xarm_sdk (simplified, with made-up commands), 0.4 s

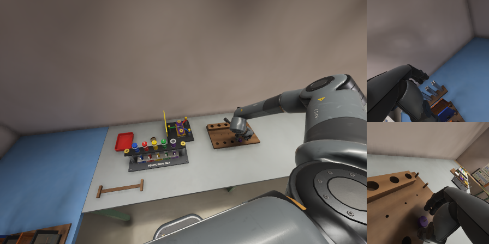R 462 -522 47, -2 -5 -100, 12 -99 4, 40, tips 17 18 124, 26 75 125, 6 75 125, -13 40 67. L 346 602 356, 0 1 -100, -23 -97 -1, 96, tips 17 13 122, 29 -106 123, 6 -107 125, -18 -107 121. Base. Head -17 48. Camera 125 -23 721, 64 -20 -74, -30 -95 0
right.set_servo_cartesian([462.4, -522.1, 47.5, 177.5, 1.4, 6.7])
right.set_gripper_position(358)
right.move_thumb(16.9, 18.0, 123.7)
right.move_index(26.1, 75.1, 124.6)
right.move_middle(5.6, 74.9, 124.7)
right.move_ring(-13.1, 40.4, 66.6)
left.set_servo_cartesian([346.2, 602.5, 356.2, -179.7, 0.1, -13.4])
left.set_gripper_position(850)
left.move_thumb(16.9, 12.7, 122.0)
left.move_index(29.1, -106.0, 123.5)
left.move_middle(5.6, -106.9, 124.6)
left.move_ring(-18.0, -107.0, 121.0)
base.move(0.0, 0.0, 0.0)
head.move(-17.3, 47.8)

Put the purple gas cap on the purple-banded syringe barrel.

right.set_servo_cartesian([462.8, -521.8, 32.2, 177.5, 1.3, 6.7])
right.set_gripper_position(355)
right.move_thumb(16.7, 17.9, 123.7)
right.move_index(26.3, 74.7, 124.5)
right.move_middle(5.6, 75.3, 124.7)
right.move_ring(-13.2, 40.4, 66.4)
left.set_servo_cartesian([346.3, 602.5, 356.1, -179.7, 0.1, -13.4])
